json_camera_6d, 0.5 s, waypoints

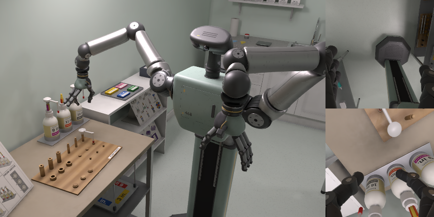R -450 -40 1665, -8 91 42, -75 22 -63, 52, tips 0 -35 145, 23 102 130, 0 34 147, -23 100 131. L 193 142 914, -4 90 44, -83 -28 49, 126, tips 0 76 145, 23 -74 147, 0 -74 147, -23 -74 147. Base. Camera 940, 5 -90 -44
{"right": {"position": [-0.450, -0.040, 1.665], "rotation": [0.661, 0.362, -0.657, -0.746, 0.223, -0.628], "gripper": 0.052, "thumb": [0.000, -0.035, 0.145], "index": [0.023, 0.102, 0.130], "middle": [0.000, 0.034, 0.147], "ring": [-0.023, 0.100, 0.131]}, "left": {"position": [0.193, 0.142, 0.914], "rotation": [-0.563, 0.343, -0.752, -0.825, -0.282, 0.489], "gripper": 0.126, "thumb": [0.000, 0.076, 0.145], "index": [0.023, -0.074, 0.147], "middle": [0.000, -0.074, 0.147], "ring": [-0.023, -0.074, 0.147]}, "base": [0.000, 0.000, 0.000]}

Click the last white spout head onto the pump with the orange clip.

{"right": {"position": [-0.453, 0.087, 1.637], "rotation": [0.655, 0.363, -0.663, -0.752, 0.221, -0.622], "gripper": 0.052, "thumb": [0.000, -0.036, 0.145], "index": [0.023, 0.102, 0.130], "middle": [0.000, 0.034, 0.147], "ring": [-0.023, 0.104, 0.128]}, "left": {"position": [0.193, 0.142, 0.914], "rotation": [-0.563, 0.341, -0.753, -0.825, -0.283, 0.488], "gripper": 0.126, "thumb": [0.000, 0.076, 0.145], "index": [0.023, -0.074, 0.147], "middle": [0.000, -0.074, 0.147], "ring": [-0.023, -0.074, 0.147]}, "base": [0.000, 0.000, 0.000]}
